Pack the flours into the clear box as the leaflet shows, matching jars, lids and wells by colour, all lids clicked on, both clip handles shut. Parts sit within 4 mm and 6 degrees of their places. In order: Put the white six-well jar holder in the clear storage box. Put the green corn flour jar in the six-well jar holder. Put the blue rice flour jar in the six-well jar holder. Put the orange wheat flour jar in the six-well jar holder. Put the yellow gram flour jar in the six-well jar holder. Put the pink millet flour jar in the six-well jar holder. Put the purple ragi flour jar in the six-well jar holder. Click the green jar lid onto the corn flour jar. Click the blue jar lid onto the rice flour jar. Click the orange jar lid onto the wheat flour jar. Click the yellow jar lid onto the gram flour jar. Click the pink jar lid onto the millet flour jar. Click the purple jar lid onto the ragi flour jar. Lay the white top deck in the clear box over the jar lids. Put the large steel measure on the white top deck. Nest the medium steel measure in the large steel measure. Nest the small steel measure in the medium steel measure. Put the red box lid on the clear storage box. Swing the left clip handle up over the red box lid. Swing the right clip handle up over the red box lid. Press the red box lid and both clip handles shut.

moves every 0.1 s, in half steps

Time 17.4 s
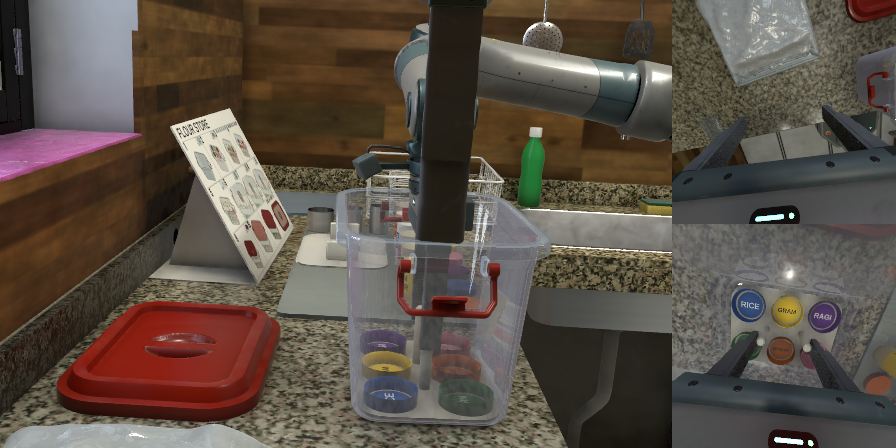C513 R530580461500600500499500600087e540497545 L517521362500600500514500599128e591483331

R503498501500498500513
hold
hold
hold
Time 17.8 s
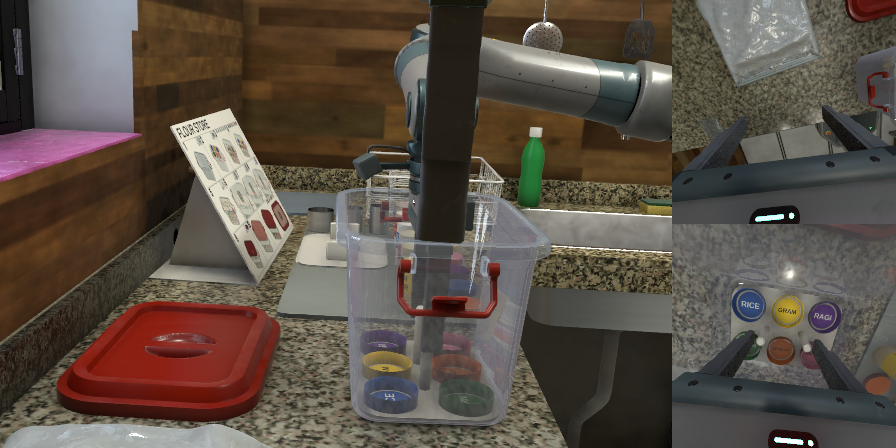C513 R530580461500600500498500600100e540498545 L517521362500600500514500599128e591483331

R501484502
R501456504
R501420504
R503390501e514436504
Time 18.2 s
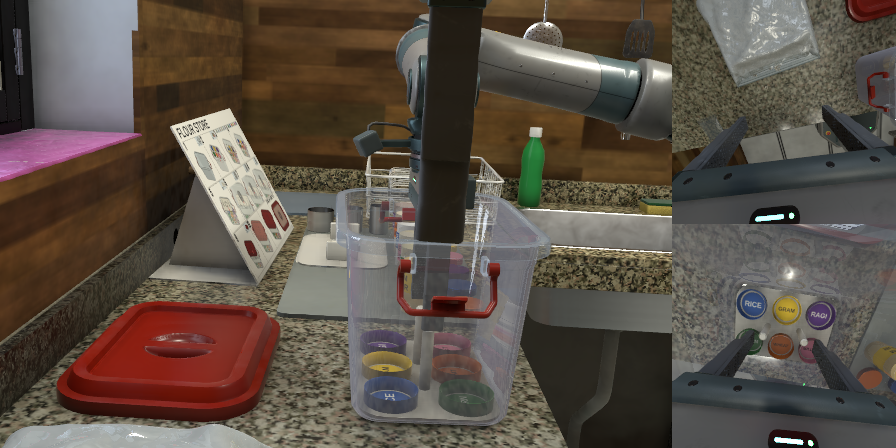C513 R530573461500600500498500600100e540494545 L517521362500600500514500599128e591483331

R503374501e518424498
R503364501
R503366509500502500500
R504370524500506500500
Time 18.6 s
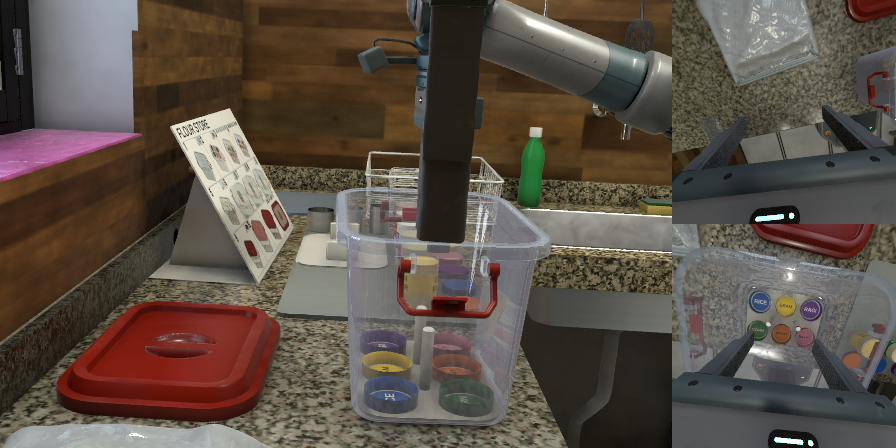C513 R530547462500600500499500600100e544480546 L517521362500600500514500599128e591483331

R506394553500514500500
R509428588500522500500
R511462617500530500500
R511484634500534500500e525486620
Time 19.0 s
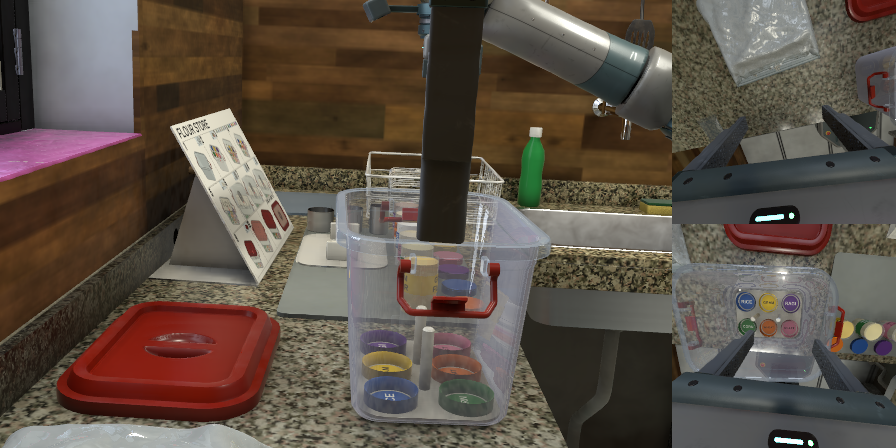C513 R531535477499600500513500599100e548472558 L517521362500600500514500599128e591483331

R511494636500534500500e530492623
R513498635499534498500e536498621
R513500635501534497500e540506620
R511500636501534497500e547506617
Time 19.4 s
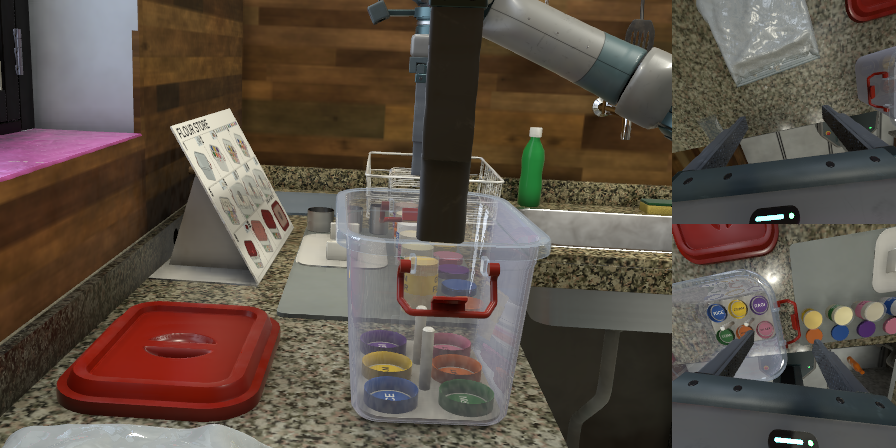C513 R532535502500600499534501594100e554471582 L517521362500600500514500599128e591483331

R511508634502534499500e550510612
R512522631502534499500e551520609
R512546621502534499500e545534599
R511574604502536499500e535548583
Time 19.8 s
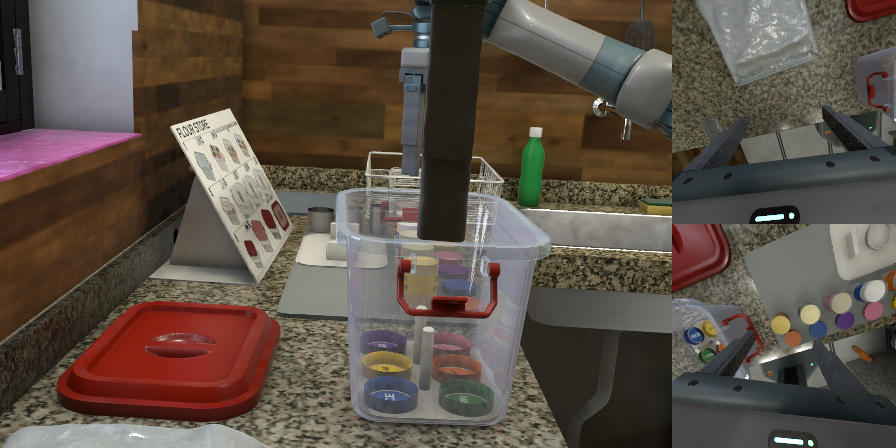C513 R534540524500600500553500585100e564474602 L517521362500600500514500599128e591483331

R507594587500534500500e529556570
R507606576500534500500e524564562
R506600566500530500500e522556552
R508582552500524500500
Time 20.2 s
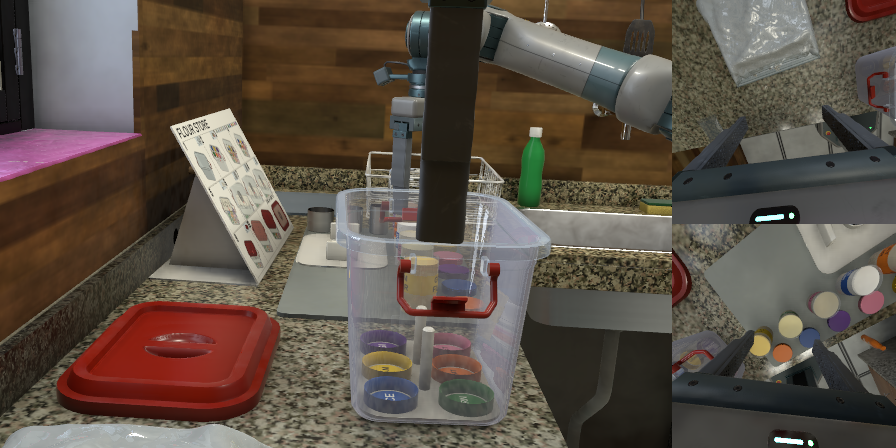C513 R535559537500600500569500572100e569484614 L517521362500600500514500599128e591483331

R506554534500516500500
R504526518
R502508506500504500500
R503500501
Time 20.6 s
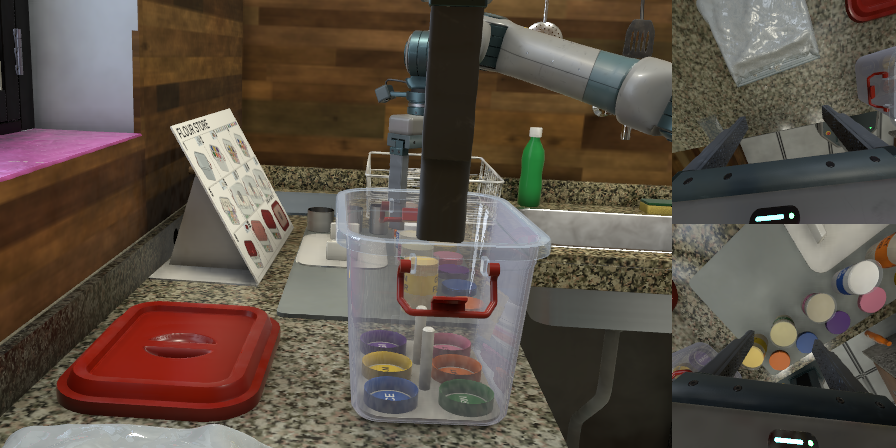C513 R535564540500600500573500568100e571488618 L517521362500600500514500599128e591483331

hold
hold
R501518502500500500470
R501538502
R501550502
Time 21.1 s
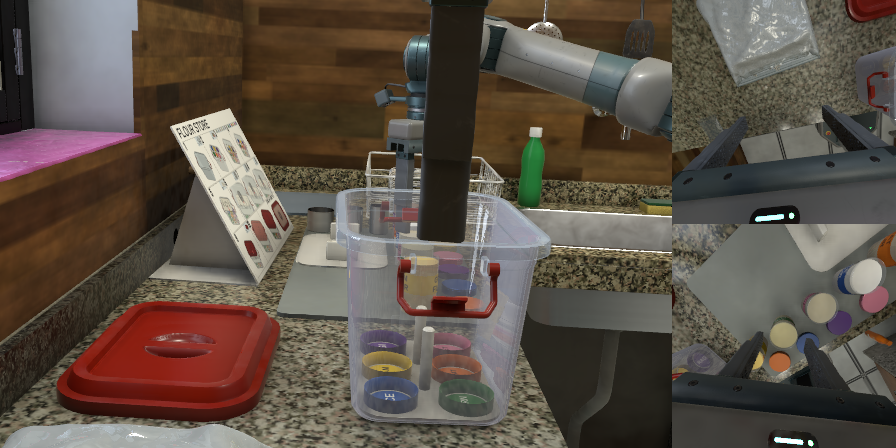C513 R535567540500600500573500568070e570490618 L517521362500600500514500599128e591483331

R501546502
R503530501
R503514501
hold
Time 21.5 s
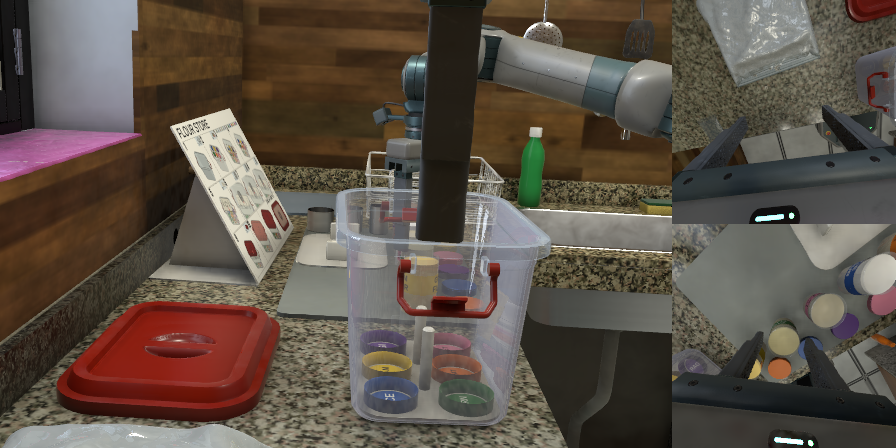C513 R535573540500600500573500568070e569494618 L517521362500600500514500599128e591483331

hold
hold
R503498501501500502479
hold
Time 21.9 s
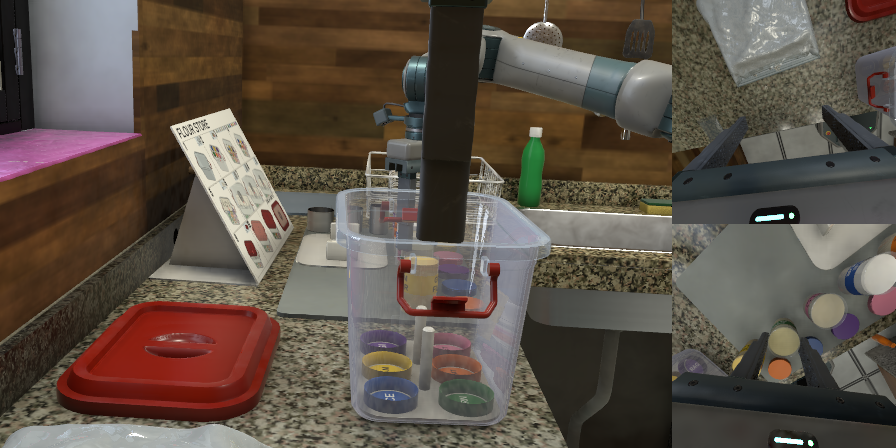C513 R535573540500600500573500568053e569494618 L517521362500600500514500599128e591483331

hold
hold
R503484501500500500494
R503460501
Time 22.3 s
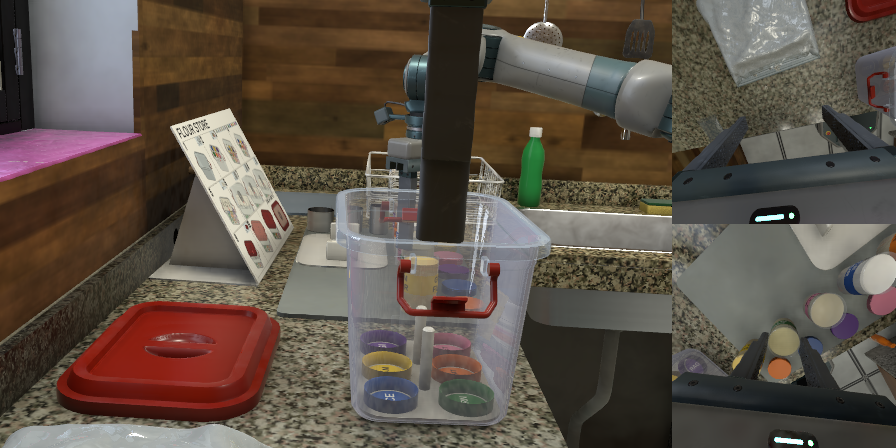C513 R535572540500600500573500568053e569494618 L517521362500600500514500599128e591483331

R501426497e507460495
R502398495e509444490
R504380488500498500500e509434484
R504374480e507432477
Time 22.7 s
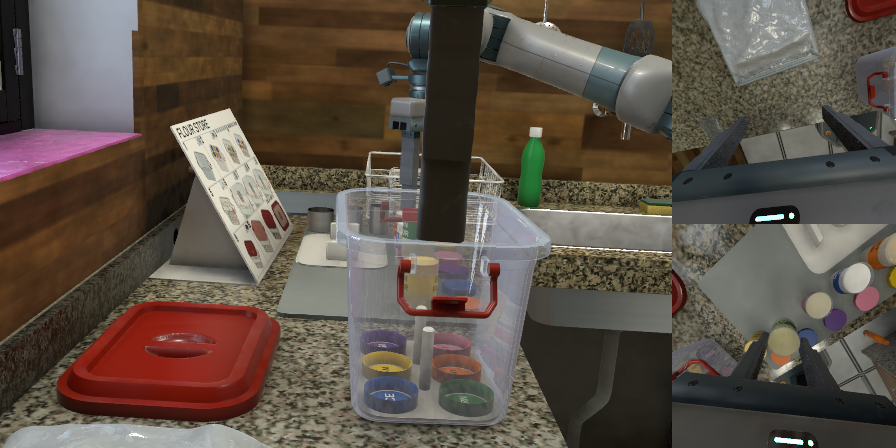C513 R535554539500600500573500569053e571485616 L517521362500600500514500599128e591483331

R505376471e501432468
R503378461e496432459
R506382451500498500500e491434450
R506386443e489434444
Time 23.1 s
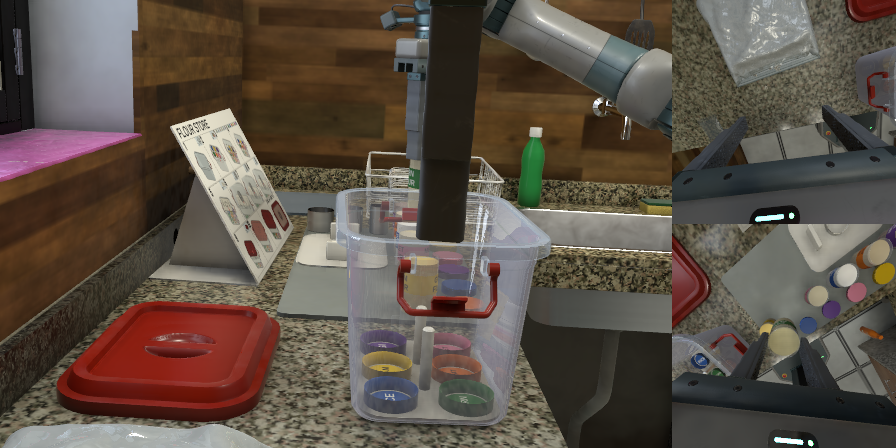C513 R535533531500600500572500569053e571472610 L517521362500600500514500599128e591483331

R506398432e485438433
R506414415e479442421
R509438397e470452409
R508464385500498500500e463462401
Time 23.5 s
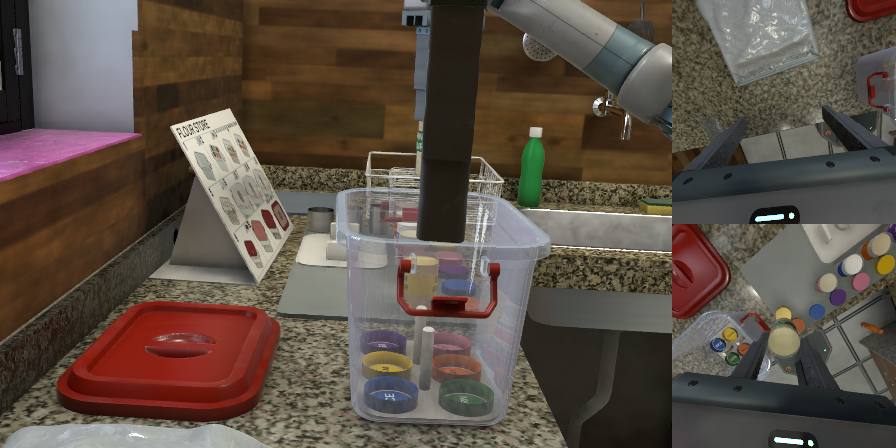C513 R536519515500600500572500569053e568461596 L517521362500600500514500599128e591483331

R510484378e459472396
R510494376e461480393
R512496375498498501500e466484389
R512498375e471486387
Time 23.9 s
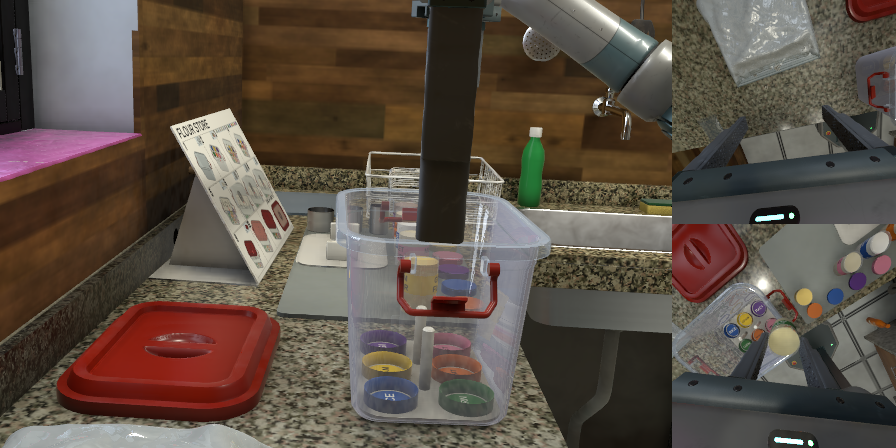C513 R538518493501600501571499570053e561456577 L517521362500600500514500599128e591483331

R510498376
R510498376
R510498376
R511498373498498501500
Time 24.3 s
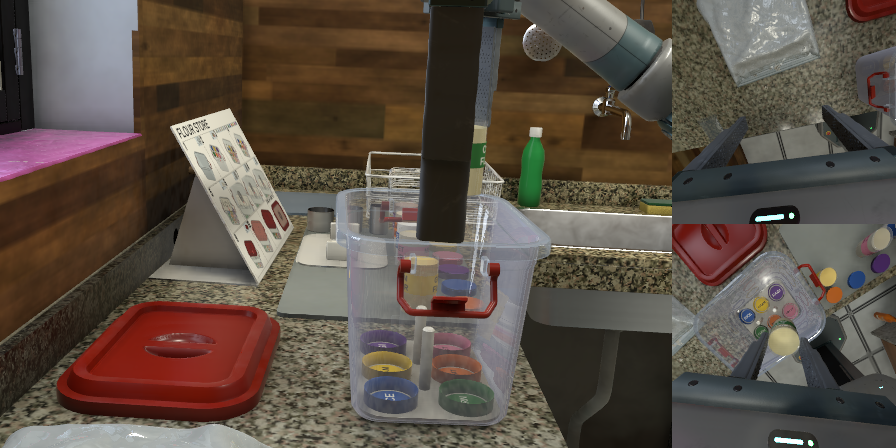C513 R539518470501600501571499571053e557454556 L517521362500600500514500599128e591483331

R512496375e497498376
R510496378
R509496391499498503500
R508498413
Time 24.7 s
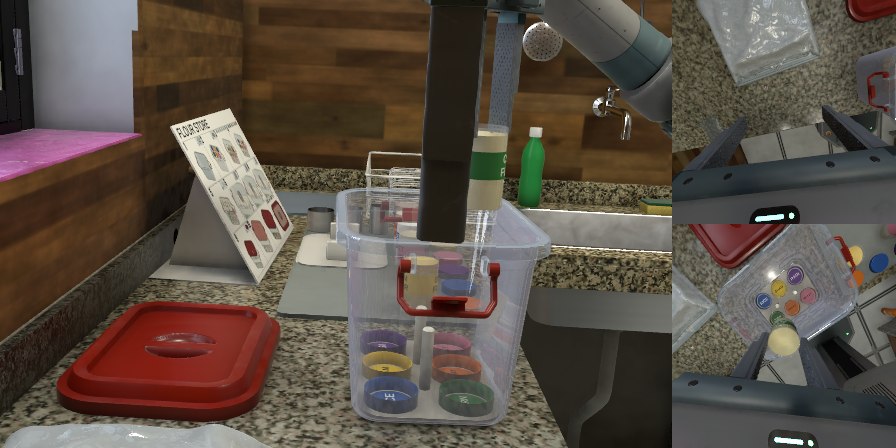C513 R540517448500600501570499572053e557454534 L517521362500600500514500599128e591483331

R506498443
R505498473
hold
hold
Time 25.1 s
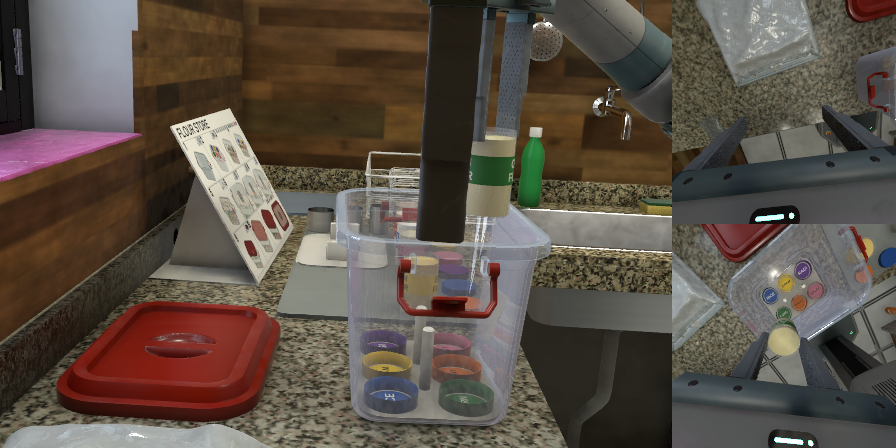C513 R541517443500600500570500572053e558455526 L517521362500600500514500599128e591482331

hold
hold
R501522502
R501548502
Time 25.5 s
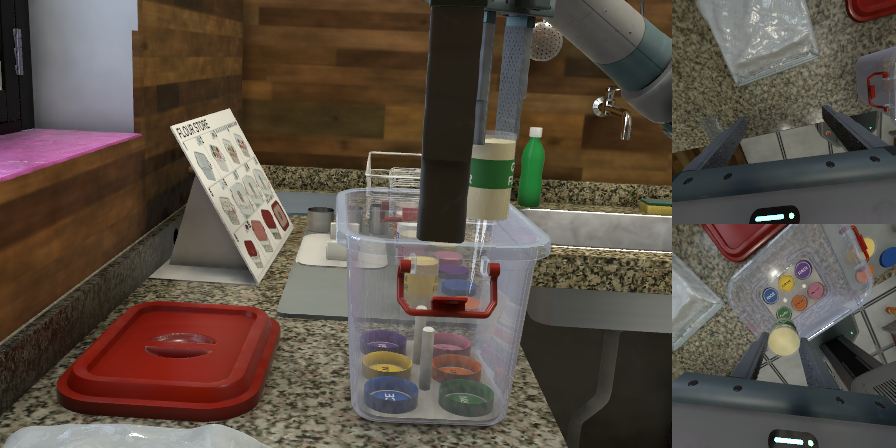C513 R540520443500600500570500572053e558455527 L517521362500600500514500599128e591483331

R501580504
R501600504e475544500
R503612503e473548497
R503616501
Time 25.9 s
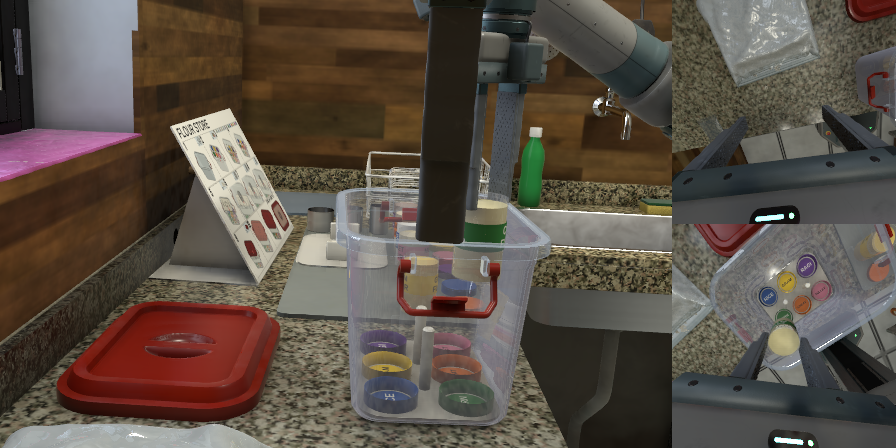C513 R540538443500600500570500572053e553462527 L517521362500600500514500599128e591483331

R503616501
R503614501
R503608503
R503598503
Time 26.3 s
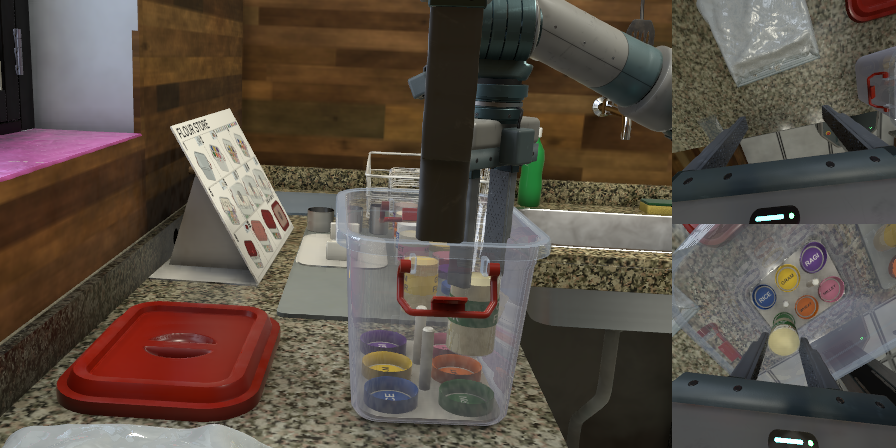C513 R540559443500600500570500572053e548473526 L517521362500600500514500599128e591483331

R503574503
R503552501
R503534501e495518491
R503530501e497516491
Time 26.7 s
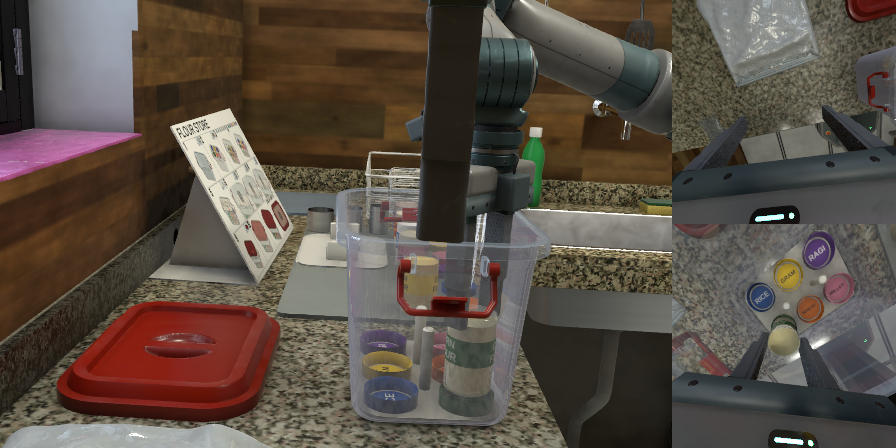C513 R540569443500600500570500572053e546479525 L517521362500600500514500599128e591483331

R503528501e497516491
R503526501
R503516501
hold
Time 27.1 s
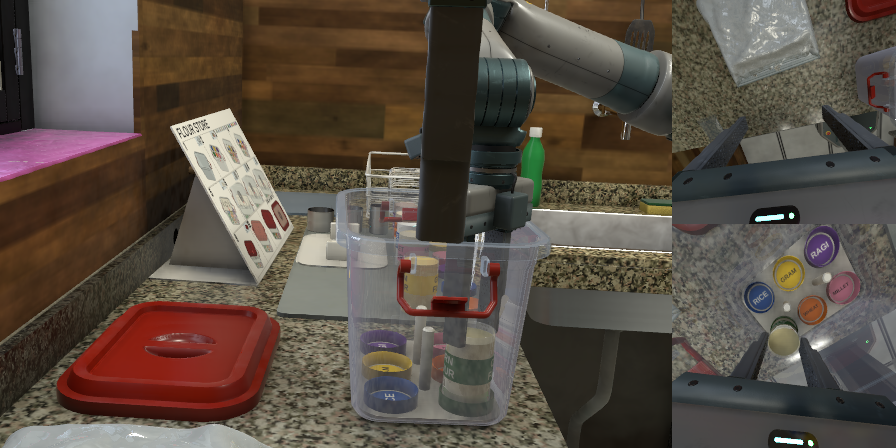C513 R540573443500600500570500572053e546481524 L517521362500600500514500599128e591483331

hold
hold
R503498501500500500510
hold
hold
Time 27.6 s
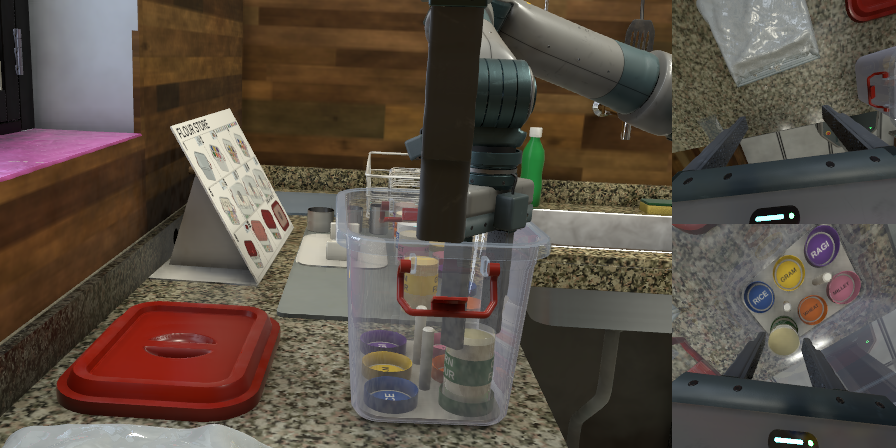C513 R540573443500600500570500572063e546481524 L517521362500600500514500599128e591483331

hold
R503494503
R503470503
R503440501
R501406502
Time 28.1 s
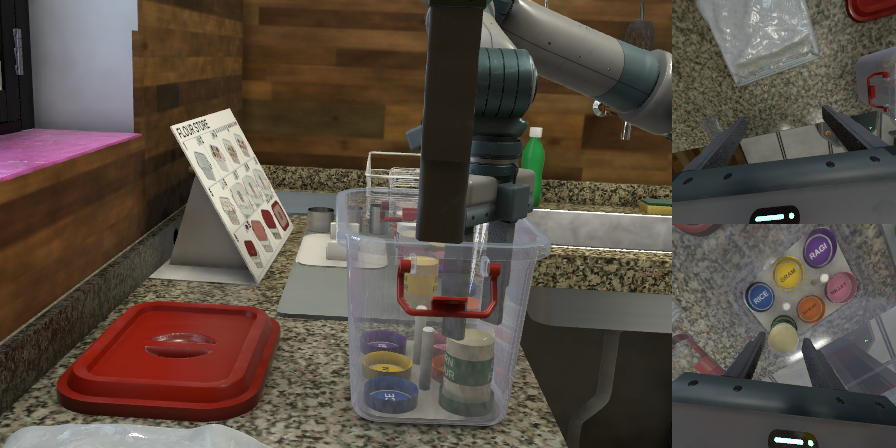C513 R540569443500600500570500572063e546479525 L517521362500600500514500599128e591483331

R501384502
R501370504
R504370511e527436512
R502384537
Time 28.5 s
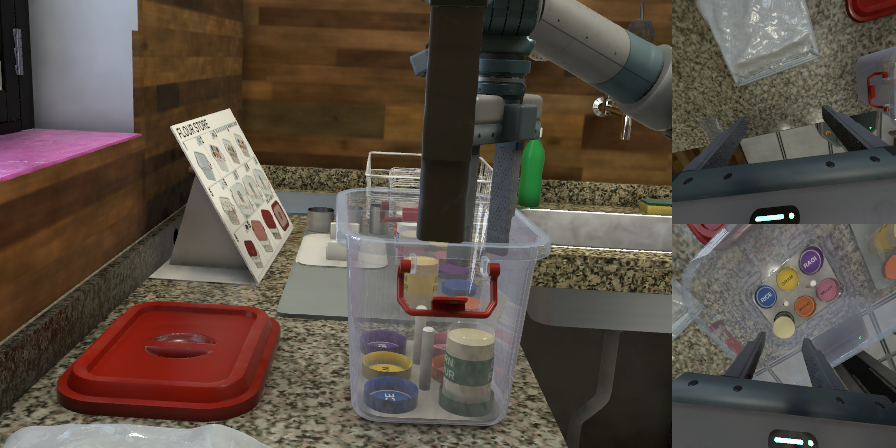C513 R540547443500600500570500572063e550468527 L517521362500600500514500599128e591483331

R501406570
R500442604
R499472623500502500500
R498492634
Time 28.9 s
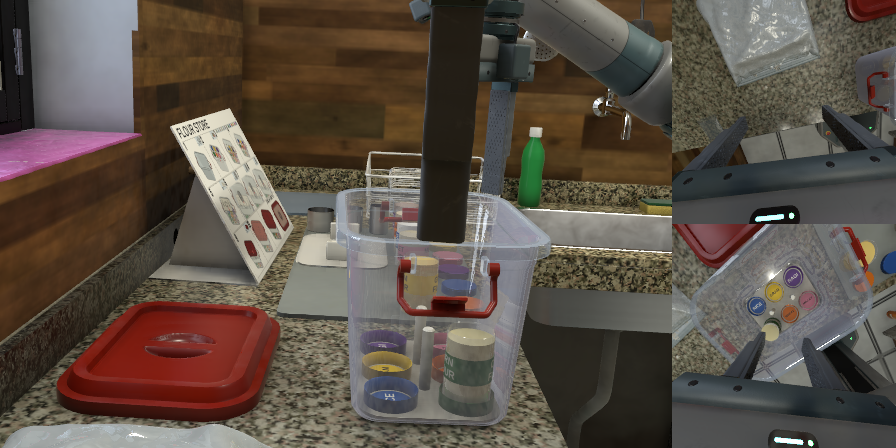C513 R540535459499600500570501571063e552461543 L517521362500600500514500599128e591483331

R498498634e507500623
R500498633e515500622
R500498633e521504620
R500498633501502497500e525510620
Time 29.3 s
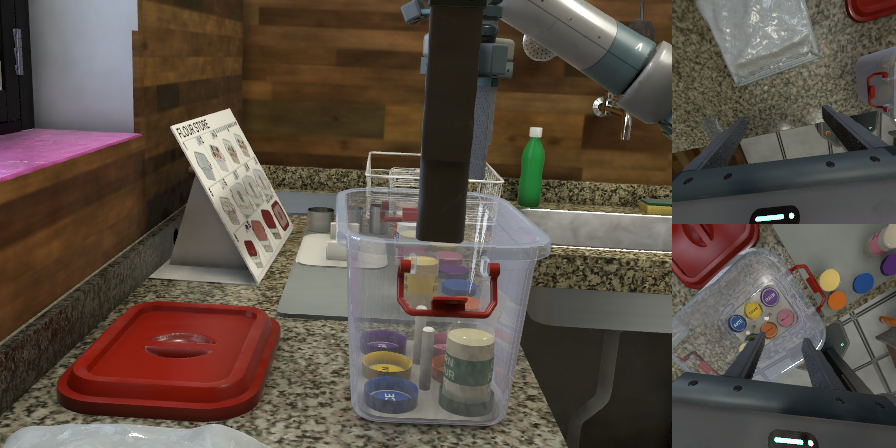C513 R539535482499600499570501571063e555461567 L517521362500600500514500599128e591483331

R501500635
R501502635
R500506633502502499500
R499514632e543528610
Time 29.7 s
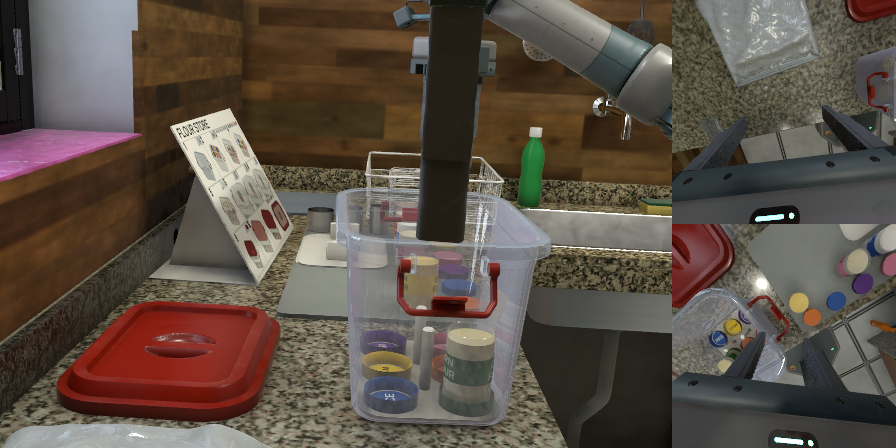C513 R539535506500600499571500570063e561464589 L517521362500600500514500599128e591483331

R499524630e546532607
R498536628e548538602
R497544626
R499548625500502500500
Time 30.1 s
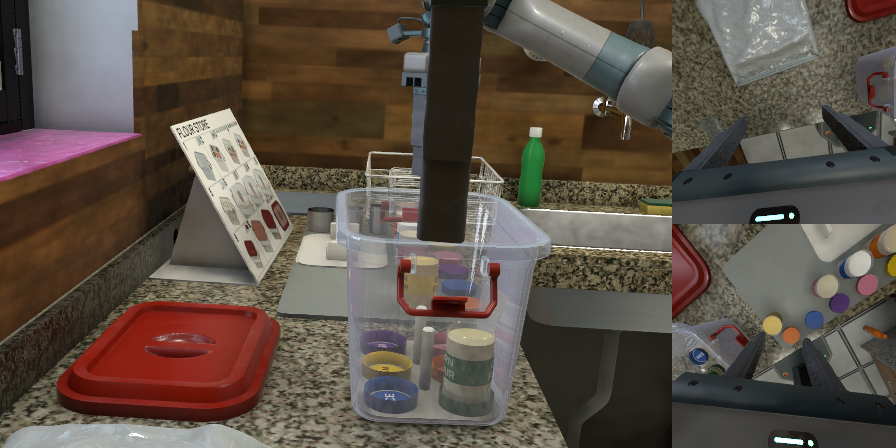C513 R538541529500600500571500570063e570471608 L517521362500600500514500599128e591483331

R499548623
R501550625
R500550623e563550578
R500550623502502499500e564546569
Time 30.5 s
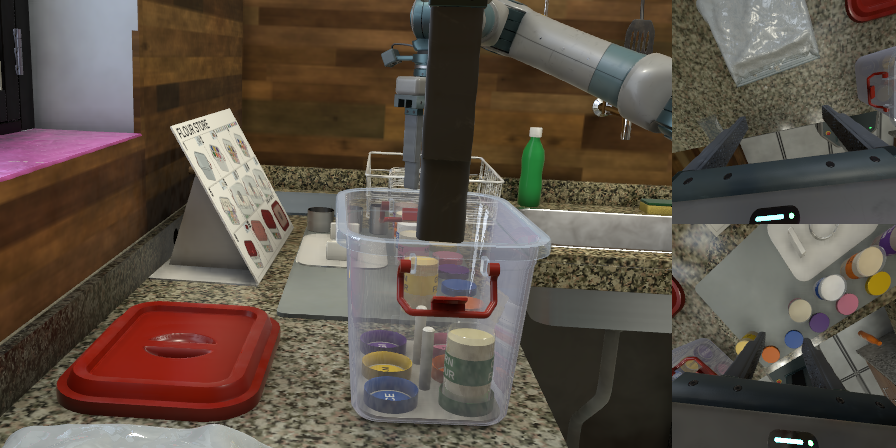C513 R537551551500600499572501569063e582482625 L517521362500600500514500599128e591483331

R499550623e567544564
R499550623
R499548619
R499540600
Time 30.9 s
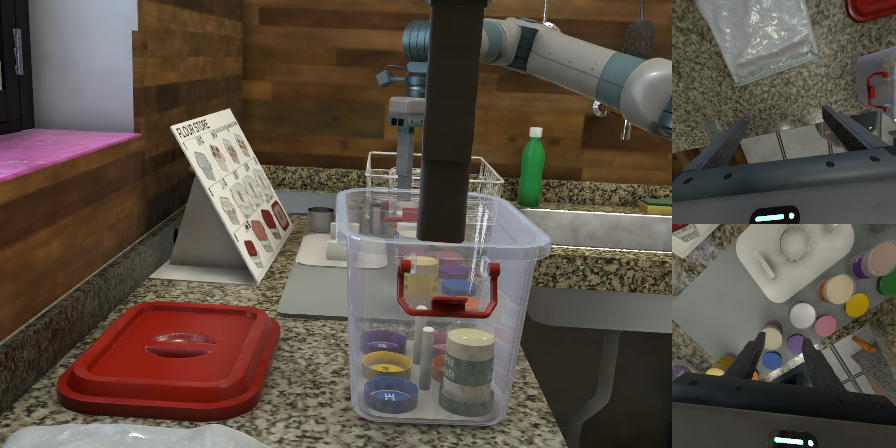C513 R537560573501600499573500569063e594490636 L517521362500600500514500599128e591483331

R501530576
R503516544
R501506521503502501500
hold
